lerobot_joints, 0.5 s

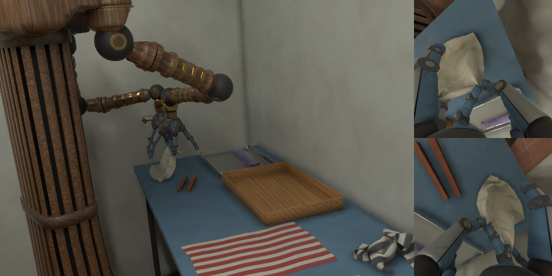R joints 14 63 -103 99 59 -77 20, 520 141 126, 3 10 -99, 33 94 10, 0, tips 0 -4 179, 115 0 177, 0 14 177, -121 0 176. L joints 72 46 -100 112 44 -92 -60, 583 274 126, 11 -5 -99, 18 98 -3, 0, tips 0 3 178, 116 0 177, 0 -15 178, -116 0 177. Torso joints 513. Base. Camera -579 -1548 725, 59 76 -26, 77 -63 -8
{"right_j1.pos": 13.8, "right_j2.pos": 63.2, "right_j3.pos": -102.9, "right_j4.pos": 99.3, "right_j5.pos": 59.1, "right_j6.pos": -77.2, "right_j7.pos": 20.4, "right_grip.pos": 0, "right_thumb_x.pos": 0.0, "right_thumb_y.pos": -4.1, "right_thumb_z.pos": 178.8, "right_index_x.pos": 115.0, "right_index_y.pos": 0.1, "right_index_z.pos": 177.0, "right_middle_x.pos": -0.1, "right_middle_y.pos": 14.2, "right_middle_z.pos": 177.1, "right_ring_x.pos": -120.6, "right_ring_y.pos": 0.0, "right_ring_z.pos": 175.6, "left_j1.pos": 72.4, "left_j2.pos": 46.1, "left_j3.pos": -99.8, "left_j4.pos": 112.4, "left_j5.pos": 44.0, "left_j6.pos": -91.9, "left_j7.pos": -59.9, "left_grip.pos": 0, "left_thumb_x.pos": 0.0, "left_thumb_y.pos": 3.4, "left_thumb_z.pos": 178.1, "left_index_x.pos": 115.9, "left_index_y.pos": -0.2, "left_index_z.pos": 177.1, "left_middle_x.pos": 0.0, "left_middle_y.pos": -15.4, "left_middle_z.pos": 177.9, "left_ring_x.pos": -116.0, "left_ring_y.pos": -0.4, "left_ring_z.pos": 177.0, "t1.pos": 512.8, "forward.pos": 0.0, "left.pos": 0.0, "turn_left.pos": 0.0}

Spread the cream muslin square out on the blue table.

{"right_j1.pos": 14.6, "right_j2.pos": 62.3, "right_j3.pos": -104.2, "right_j4.pos": 94.1, "right_j5.pos": 59.2, "right_j6.pos": -73.7, "right_j7.pos": 16.2, "right_grip.pos": 0, "right_thumb_x.pos": 0.0, "right_thumb_y.pos": 9.4, "right_thumb_z.pos": 170.6, "right_index_x.pos": 115.1, "right_index_y.pos": 0.1, "right_index_z.pos": 176.9, "right_middle_x.pos": -0.2, "right_middle_y.pos": -0.7, "right_middle_z.pos": 169.0, "right_ring_x.pos": -120.4, "right_ring_y.pos": 0.0, "right_ring_z.pos": 175.7, "left_j1.pos": 65.0, "left_j2.pos": 45.9, "left_j3.pos": -97.3, "left_j4.pos": 104.0, "left_j5.pos": 44.1, "left_j6.pos": -90.2, "left_j7.pos": -61.3, "left_grip.pos": 0, "left_thumb_x.pos": 0.0, "left_thumb_y.pos": -7.6, "left_thumb_z.pos": 171.1, "left_index_x.pos": 115.6, "left_index_y.pos": -0.2, "left_index_z.pos": 177.3, "left_middle_x.pos": 0.2, "left_middle_y.pos": 0.6, "left_middle_z.pos": 168.8, "left_ring_x.pos": -116.5, "left_ring_y.pos": -0.4, "left_ring_z.pos": 176.8, "t1.pos": 513.4, "forward.pos": 0.0, "left.pos": 0.2, "turn_left.pos": 0.0}
